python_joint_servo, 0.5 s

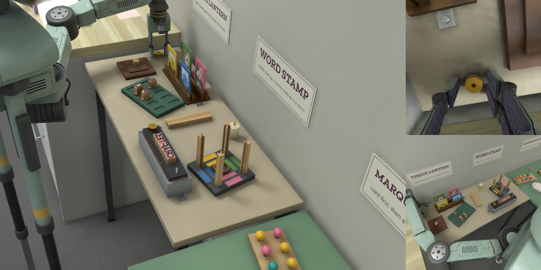R joints -59 101 85 72 81 98 102, 792 227 23, 0 0 -100, -89 46 0, 43. Torso joints 579. Base. Camera -216 -1160 990, 53 57 -63, 76 -64 5
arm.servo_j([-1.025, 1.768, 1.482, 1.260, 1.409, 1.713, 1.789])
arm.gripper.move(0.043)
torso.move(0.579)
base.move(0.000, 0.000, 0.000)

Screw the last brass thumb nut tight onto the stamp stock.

arm.servo_j([-1.026, 1.766, 1.483, 1.261, 1.411, 1.710, 1.788])
arm.gripper.move(0.018)
